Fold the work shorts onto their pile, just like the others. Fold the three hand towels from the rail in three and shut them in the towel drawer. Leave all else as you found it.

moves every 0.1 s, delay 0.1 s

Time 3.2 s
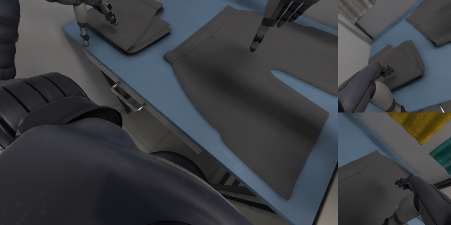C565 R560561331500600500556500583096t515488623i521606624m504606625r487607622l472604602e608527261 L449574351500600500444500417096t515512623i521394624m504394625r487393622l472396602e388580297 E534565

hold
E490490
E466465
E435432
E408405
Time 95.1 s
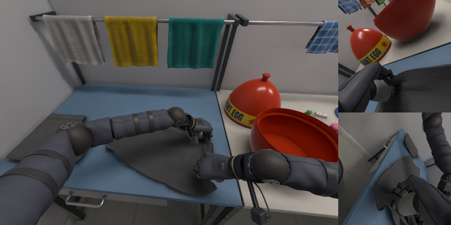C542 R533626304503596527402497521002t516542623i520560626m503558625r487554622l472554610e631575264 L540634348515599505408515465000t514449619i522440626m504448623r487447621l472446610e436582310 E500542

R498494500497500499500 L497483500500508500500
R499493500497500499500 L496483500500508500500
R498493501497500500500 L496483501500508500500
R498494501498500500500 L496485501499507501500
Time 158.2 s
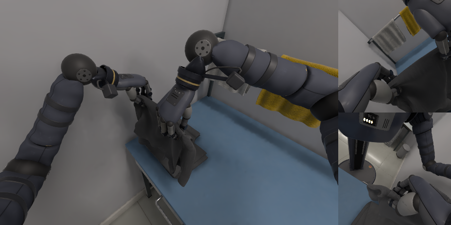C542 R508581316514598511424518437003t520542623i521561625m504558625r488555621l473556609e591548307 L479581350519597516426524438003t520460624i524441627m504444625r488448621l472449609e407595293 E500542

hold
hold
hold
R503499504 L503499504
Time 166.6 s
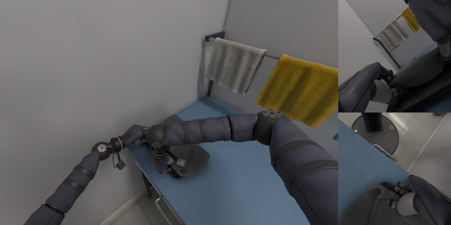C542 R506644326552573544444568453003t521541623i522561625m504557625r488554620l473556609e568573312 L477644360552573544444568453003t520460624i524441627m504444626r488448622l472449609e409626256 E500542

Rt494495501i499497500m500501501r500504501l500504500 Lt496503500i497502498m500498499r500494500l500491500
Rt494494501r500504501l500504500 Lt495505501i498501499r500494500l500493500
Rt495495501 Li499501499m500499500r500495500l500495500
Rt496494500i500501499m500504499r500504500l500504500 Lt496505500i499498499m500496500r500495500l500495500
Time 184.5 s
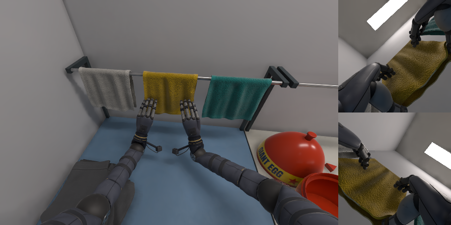C542 R520613379490474596475407472083t515498625i521596626m504596626r487596622l472597606e578616285 L481616386519474595478593530084t515503624i521404625m504404625r487404622l472404607e446625277 E500542

hold
hold
hold
hold
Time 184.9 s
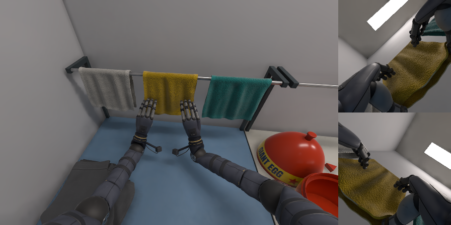C542 R520613378490474596475407472083t515498625i521596626m504596626r487596622l472597606e579616284 L481616385519474595478593530084t515503624i521404625m504404625r487404622l472404607e446626276 E500542

hold
hold
hold
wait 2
R500500499t500501500l500499500 L500500499499500500500t500499500i500501500m500501500
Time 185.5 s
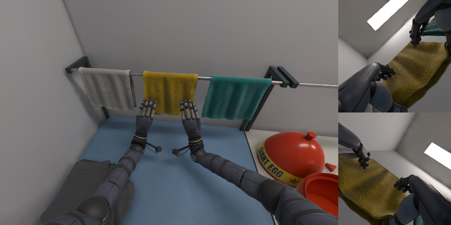C542 R520613378490474596475407472083t515498625i521596626m504596626r487596622l472597606e579616284 L481616385519474595478593530084t515503624i521404625m504404625r487404622l472404607e446625276 E500542

R500500499499500500500t500505501i500499500m500499500r500495500l500496502 L500501499497500500500t500497500i500503500m500503500r500503500l500502501
R500501499497500500500t500503500m500497500r500498500l500498501 L499503499495500501500t500491501i500505501m500502500r500506500l500505502
R500501499497500500500t500506501i500498500m500499500r500496500l500497501 L498503498494500501500t501482501i500509501m500505500r500507500l500505502
R501501498497500499500t501516501i499492501m500496500 L498503498493500501500t501472499i500515501m500508500r500506500l500504502
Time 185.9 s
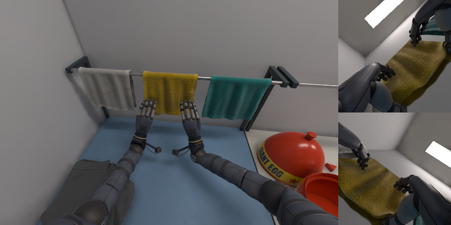C542 R520613378490477597475406475078t515501625i521595626m504594626r487593622l472595607e580616283 L481617385519480596477594525076t515497624i521408626m504406625r487408622l472407608e445627273 E500542

R501502498497500499500t500502500i500497500m500495500r500496500l500497501 L499503498493500502500t502468496i499517500m500510500r500504500l500503501
R500502498497500500500t500498499r500496500l500497501 L499503498493500502500t501475494i500516498m500512499r500508500l500508501
R500501498497500500500t500495499i500497499m500495500r500496500l500495501 L499503498493500501500t501486496i500512498m500511499r500510500l500508500
R500501498496500500500t500499499i500499499m500495500r500496500 L498502497494500501500t500502500i500503499m500505499r500507500l500505500
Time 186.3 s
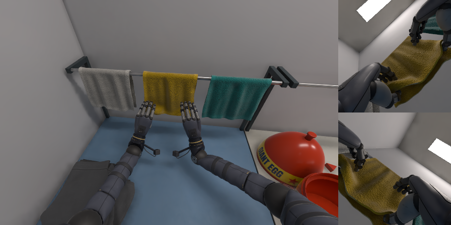C542 R520614377490481598474406479070t515505625i521591626m504589626r487589622l472591608e582617282 L480619384519491598475596514026t517464621i521428625m504418625r487416622l473416611e442630268 E500542

R501502498495500499500t500502500i500495500m500495500r500496500l500495500 L499502497494500501500t499515503i500496500m500502500l500504499
R500501498495500499500t500503500i500496500m500495500r500495500l500497500 L499502497494500501500t498525504i500488501m500496501r500497500l500496499
R500500498496500500500t500504500i500495500m500495500r500495500l500496500 L499501497495500501500t499517503i500494501m500501501r500501500l500501499
R500501498497500500500i500496500r500496500 L499499498t499511502i500495501m500499501r500499500l500498499
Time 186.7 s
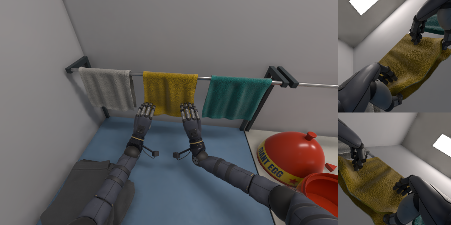C542 R520615376490488599474405486062t515507625i521585626m504583626r487584622l472585609e585617280 L480620383520500598473596505043t515480624i521423625m504420625r487419622l473418610e439632264 E500542

R500501499498500500500t500503500i500496500m500496500r500496500l500496500 L499497498t500502500i500501500m500502500r500502500l500502500
R500500499498500500500t500504500i500495500 L499496498501500500500
R500500498i500495500m500497500r500497500 L499495498t500498500r500502500
R500500498499500500500t500504500 L499495499501500500500t500499500m500501500l500501500
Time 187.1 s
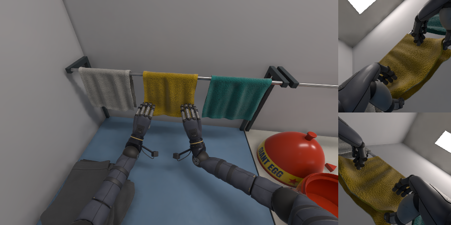C542 R520615376490491599474404489054t515511625i521581626m504579626r487580622l472581609e587617279 L480619382520501598473596504048t515485624i521422625m504422625r487421622l473419609e438632262 E500542

R500500499499500500500t500504500 L500496499
Rt500507499i500496499m500497499r500493500l500493500
Rt501512498i500493499m500495499l500492500
Rt500501500i500501500m500501500r500501500l500501500 L500500500
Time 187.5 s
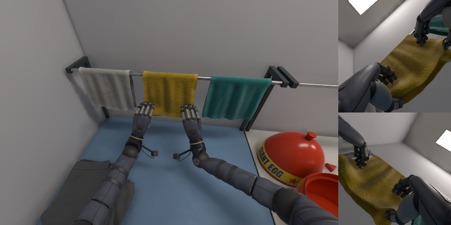C542 R520615375490493599473404490043t515517624i521575625m504576625r487575622l472577609e587617278 L479617382520500598473596505046t515484624i521422625m504423625r487422622l473420609e438632262 E500542

hold
Rt499494501
Rm500501500
hold
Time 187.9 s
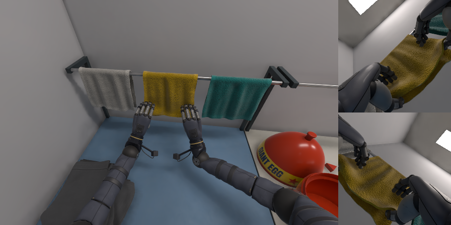C542 R520615376490493599473404490045t515517624i521577625m504577625r487577622l472580609e587617278 L479617382520500598473596505046t515484624i521422625m504423625r487422622l473420609e438632262 E500542

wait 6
R501501499t500502500i500499500r500495500l500495500 L500500499501500500500t500501500i500499500m500499500r500499500l500498500
Rt501508499i500496500m500498500r500494500l500494500 L500501497502500500500t500504500i500496500m500496500r500496500l500496500
R500502499t500504500i500497500m500496500r500497500l500496500 L500503495503500499500
R500502499t500507499i500497499m500498499r500497500l500497500 L500504494503500499500t500504500m500496500l500497500
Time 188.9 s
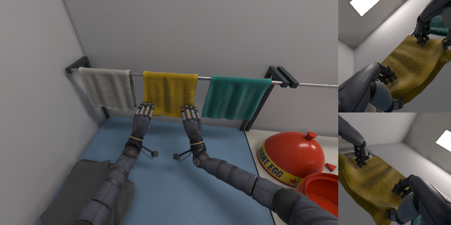C542 R520616375490493599473404490041t515520624i521575625m504576625r487573622l472575609e587617278 L479618381520498598473596507050t515486624i521420625m504420625r487420622l473418610e438632262 E500542

R500502498t501516497i500492499m500495499r500497500l500497500 L500503495503500499500t500504500i500496500m500496500r500496500l500496500
R501501498t500503500i500496500m500495500r500495500l500495500 L500503495504500499500t500504500
R501501499t500501501i500497501m500496501 L500503495504500500500t500505500i500495500m500496500r500495500
R501502499t499498502i500497501m500496501r500495500l500495500 L500503496503500500500m500497500l500497500
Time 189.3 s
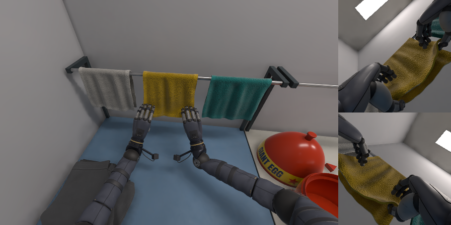C542 R521617375490493599473404490026t516529623i521569625m504571625r487569622l472571609e588617278 L479619378519492598475596513059t515490624i521416625m504416625r487415622l472413609e439633261 E500542

Ri500496500m500495500 L500504497503500499500t500505500i500495500m500495500r500495500l500496499
R500501498t500504500i500494500m500494500r500495500l500495500 L500503497504500499500i500497500l500498499
R501502498i500495500m500494500 L500503498504500499500t500505500i500496500m500495500r500496500l500496499
Rt501508498i500496499m500498499r500496500l500496500 L500503498504500499500i500497500r500497499
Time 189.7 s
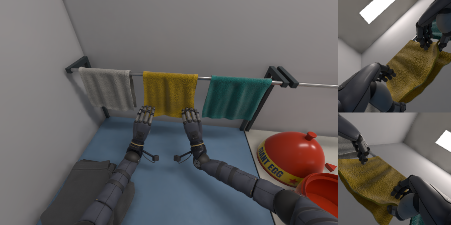C542 R521617374490493599473404490020t515530625i521565626m504565625r487564622l472566609e588618277 L479620377519487597475595518069t515495624i521411625m504411625r487410622l472410609e440633262 E500542

R501502499t502519494i500490497m500496498r500496500l500496500 L500503498504500499500t500504500i500496500m500496500r500496500
Rt500503500i500495500m500495500r500495500l500495500 L500503498504500499500t500504500i500496500m500496500r500496500l500497499
R500502499t499498502i500498501m500497501 L501503498503500500500t500504500i500496500r500496500l500497499
R500501498t499496502i500498501m500497501r500494500l501495500 L501502499503500500500t500503500i500497500m500497500l500496498
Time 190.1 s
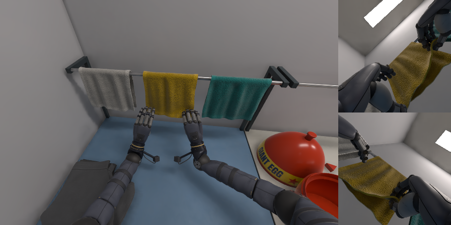C542 R521618374490493599473404490005t516539623i521558625m504560625r487559622l472560609e588618277 L479622376519481596477594523079t515500624i521406626m504406625r487406622l472405607e442632264 E500542

Rt499501501i500496500m500495500r500494500l501495500 L500502500503500499500l500498499
R501500499t500504500i500495500r500494499l500495500 L500502500
Rt500504500i500495500m500495500r500494499l500495500 L500501500501500500500
Rt500505500i500495500m500495500r500494500l500495500
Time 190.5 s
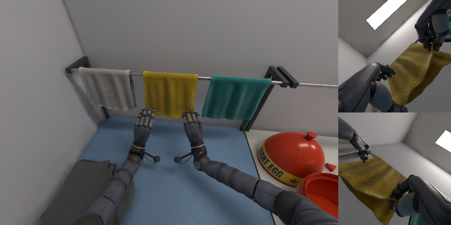C542 R521618373490493599473404490003t515537625i521555626m504555626r487552622l472555609e588618277 L480623376519478596477594526084t515503624i521404626m504404625r487404622l472405607e443631266 E500542

Rt500506500i500494499m500494500l500495500
Rt500508499i500493498m500493499
Rt500507498i500495498m500496498
Rt502522492i499487496m501493496
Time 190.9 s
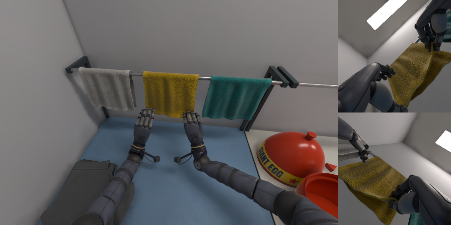C542 R521618373490493599473404490001t515537626i522553626m504553627r487547622l472549609e588618277 L480622376519477595477594527084t515503624i521404626m504404625r487404622l472405607e443631266 E500542

Rt503534485i498481492m501489494
Rt505540480i497477490m501487493
hold
Ri499477489
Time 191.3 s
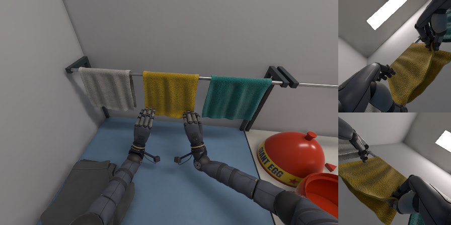C542 R521618373490493599473404490000t514539625i519553626m503553627r487547622l472549609e588618277 L480622376519477595477594527084t515503624i521404626m504404625r487404622l472405607e443631266 E500542

hold
hold
hold
hold
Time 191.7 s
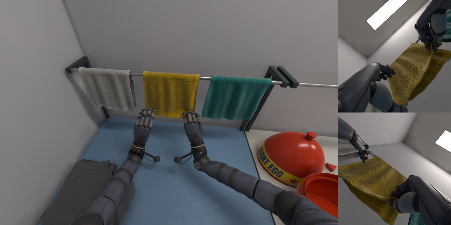C542 R521618373490493599473404490000t517541625i522554627m502552626r487547622l472549609e588618277 L480623376519477595477594527084t515503624i521404626m504404625r487404622l472405607e443631266 E500542

hold
hold
hold
hold
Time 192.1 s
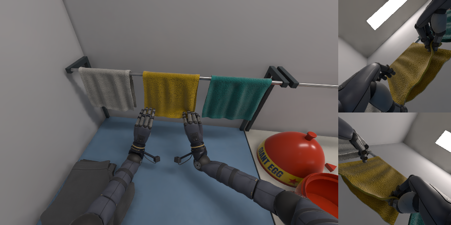C542 R521618373490493599473404490000t517542625i522554627m502552626r487547622l472549609e588618277 L480623376519477595477594527084t515503624i521404626m504404625r487404622l472405607e443631266 E500542

hold
hold
hold
hold
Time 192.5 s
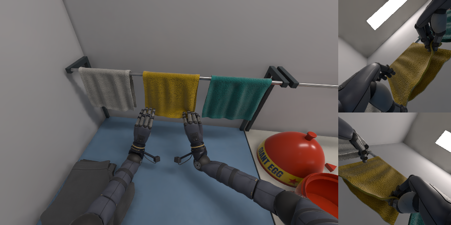C542 R521618373490493599473404490000t517542625i522554627m502552626r487547622l472549609e588618277 L480623376519477595477594527084t515503624i521404626m504404625r487404622l472405607e443631266 E500542

hold
hold
hold
hold
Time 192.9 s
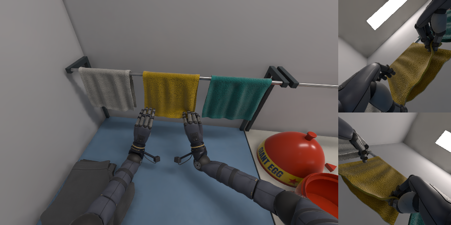C542 R521618373490493599473404490000t517542625i522554627m502552626r487547622l472549609e588618277 L480622376519477595477594527084t515503624i521404626m504404625r487404622l472405607e443631266 E500542

hold
hold
hold
hold
hold
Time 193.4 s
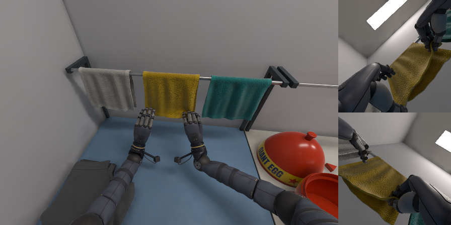C542 R521618373490493599473404490000t517542625i522554627m502552626r487547622l472549609e588618277 L480622376519477595477594527084t515503624i521404626m504404625r487404622l472405607e443631266 E500542

hold
hold
hold
L502501505
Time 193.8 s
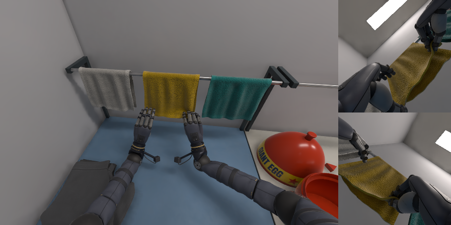C542 R521618373490493599473404490000t517542625i522554627m502552626r487547622l472549609e588618277 L480622376519477595477594527084t515503624i521404626m504404625r487404622l472405607e443631266 E500542

L505501510
R500500500 L507501514501500500500
Rt503536480 L508501515
L507501515501500500500
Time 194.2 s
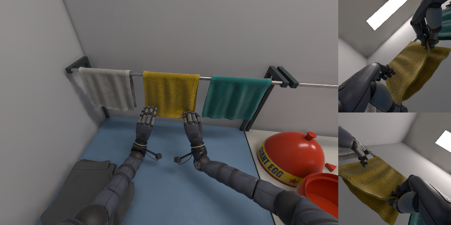C542 R521618373490493599473404490000t517542625i522554627m502552626r487547622l472549609e588618277 L482623381519476595477593528084t515503624i521404626m504404625r487404622l472405607e445628271 E500542

L506501513501500500500
L504498508501500500500
L502496504
L500492502e495500500
